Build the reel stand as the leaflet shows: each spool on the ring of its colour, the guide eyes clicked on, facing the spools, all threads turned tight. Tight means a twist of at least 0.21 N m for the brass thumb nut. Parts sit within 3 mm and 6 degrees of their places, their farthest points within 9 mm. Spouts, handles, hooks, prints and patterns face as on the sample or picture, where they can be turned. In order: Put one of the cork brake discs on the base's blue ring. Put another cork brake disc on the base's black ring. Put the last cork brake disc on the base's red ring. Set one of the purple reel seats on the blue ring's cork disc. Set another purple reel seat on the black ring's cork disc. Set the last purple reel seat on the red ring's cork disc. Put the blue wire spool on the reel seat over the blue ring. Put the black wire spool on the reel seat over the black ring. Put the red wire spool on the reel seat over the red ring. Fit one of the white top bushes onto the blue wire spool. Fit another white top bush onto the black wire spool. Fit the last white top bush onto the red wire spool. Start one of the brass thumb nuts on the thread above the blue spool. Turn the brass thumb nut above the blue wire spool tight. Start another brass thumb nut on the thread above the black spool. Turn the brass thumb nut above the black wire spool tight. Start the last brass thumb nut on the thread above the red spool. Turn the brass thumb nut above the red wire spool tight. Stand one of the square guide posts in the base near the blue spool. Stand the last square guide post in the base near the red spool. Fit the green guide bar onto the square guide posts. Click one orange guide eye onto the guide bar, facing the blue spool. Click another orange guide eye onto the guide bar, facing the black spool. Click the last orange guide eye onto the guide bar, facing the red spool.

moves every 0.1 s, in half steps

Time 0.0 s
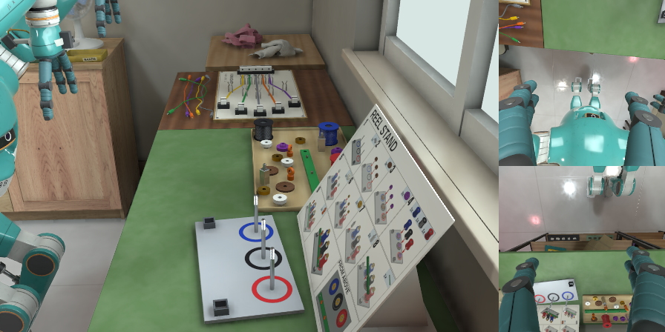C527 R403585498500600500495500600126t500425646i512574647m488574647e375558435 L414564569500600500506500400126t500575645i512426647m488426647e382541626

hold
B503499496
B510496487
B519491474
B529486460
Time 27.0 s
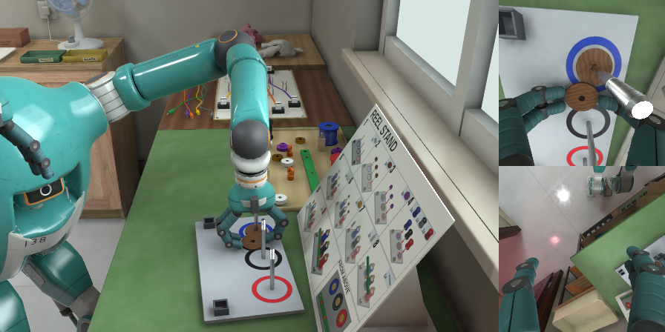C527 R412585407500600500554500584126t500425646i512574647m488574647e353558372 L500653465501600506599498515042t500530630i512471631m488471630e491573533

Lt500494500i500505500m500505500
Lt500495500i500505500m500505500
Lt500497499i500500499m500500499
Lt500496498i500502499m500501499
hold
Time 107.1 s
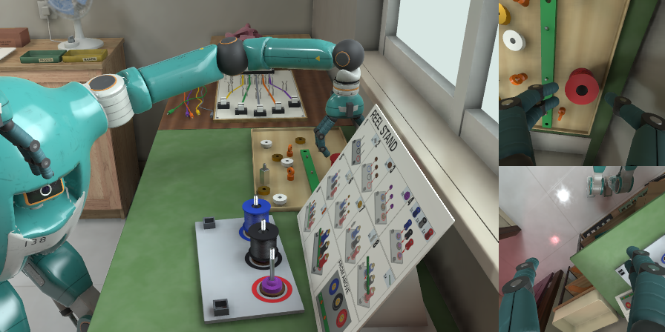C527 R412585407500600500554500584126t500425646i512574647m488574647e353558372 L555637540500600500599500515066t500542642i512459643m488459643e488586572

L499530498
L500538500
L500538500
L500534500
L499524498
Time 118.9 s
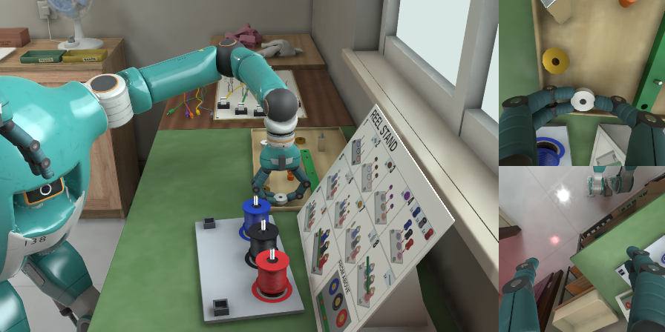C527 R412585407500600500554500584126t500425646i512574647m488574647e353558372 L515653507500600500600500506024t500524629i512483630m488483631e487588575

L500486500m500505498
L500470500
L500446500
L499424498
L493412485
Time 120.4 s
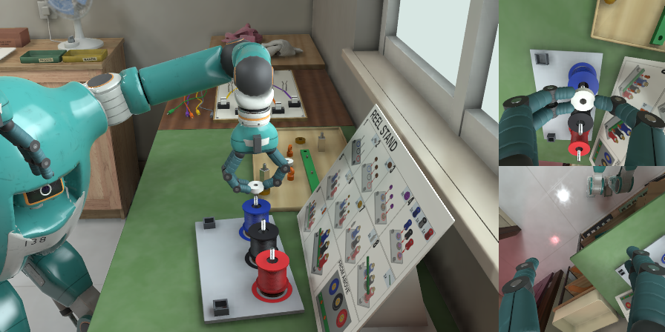C527 R412585407500600500554500584126t500425646i512574647m488574647e353558372 L501628476500600501599500514023t500524630i512483631m488483631e494582549

hold
L500500500
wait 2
L500504500496498500500
L501508497493498500500
L502510499496500500500
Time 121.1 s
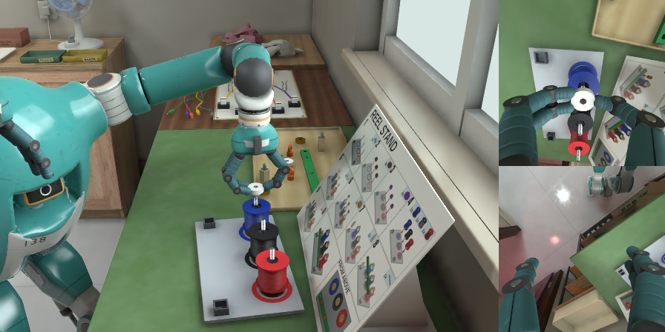C527 R412585407500600500554500584126t500425646i512574647m488574647e353558372 L501629476500600498599500515023t500524630i512483631m488483631e494582550

L500512500i500505498m500506497
hold
hold
hold
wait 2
L500508500
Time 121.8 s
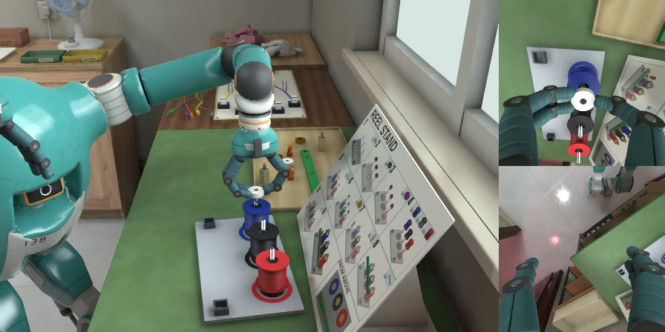C527 R412585407500600500554500584126t500425646i512574647m488574647e353558372 L501631476500600497599501515023t500524630i512484630m488483631e494583551

L500518500
L500522500
L500522500
L500520500
L500516500
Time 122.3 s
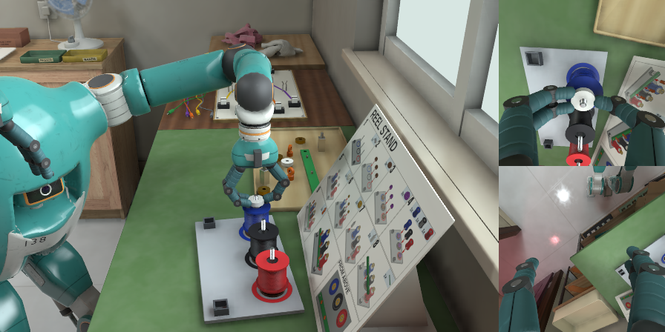C527 R412585407500600500554500584126t500425646i512574647m488574647e353558372 L501636476500600497599501515023t500524630i512484630m488483631e494585551

L500510500
hold
hold
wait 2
Lt500498500i500502499m500503499
L500498500t500500499i500501500m500501500
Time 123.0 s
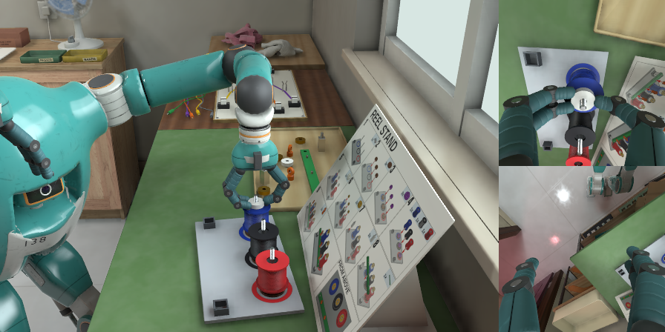C527 R412585407500600500554500584126t500425646i512574647m488574647e353558372 L501637476500600497599501515024t500524630i512484631m488483631e494586551

L500496500t500501500i500498500m500498500
L500492500t500503499i500497500m500497500
L500482500t500504500i500496500m500495500
L500470500t500507500i500490500m500491500
L499450503t500503500
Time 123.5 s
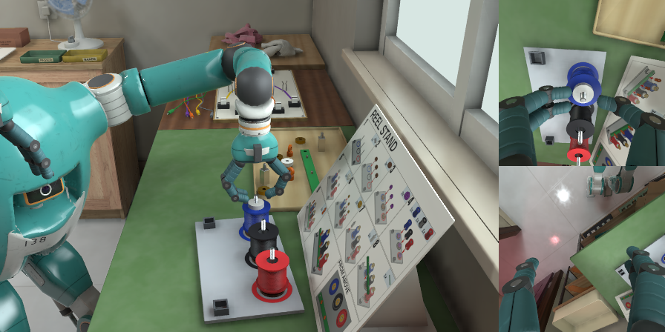C527 R412585407500600500554500584126t500425646i512574647m488574647e353558372 L501632476499600497599501515036t500530630i512477631m488476631e494584551

L502438511t500500499i500494500
L512450542502494499500t500498500
L521472574502486499500e483486563
L526494593501482502500e476490582
L526508597501480502500
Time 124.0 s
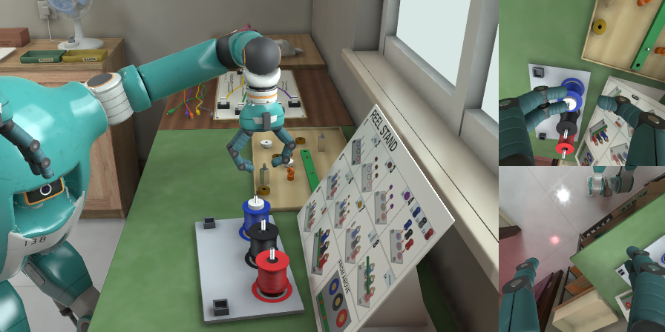C527 R412585407501600500554500584126t500425646i512574647m488574647e353558372 L505623490500600498597501523039t500529630i512473631m488473631e490580563

L526514597503480501500
L528516596502480499500
L528516596502480499500
L529516598501482502500
L528516596501482502500
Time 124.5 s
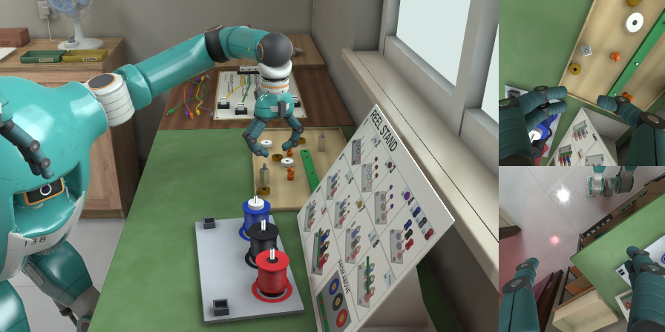C527 R412585407500600500554500584126t500425646i512574647m488574647e353558372 L513627519500600499590501543039t500529630i512473631m488473631e480581584

L528516596502482499500
L526516597502480499500
L526516597503480501500
L526520590503480501500
L524526579502480499500
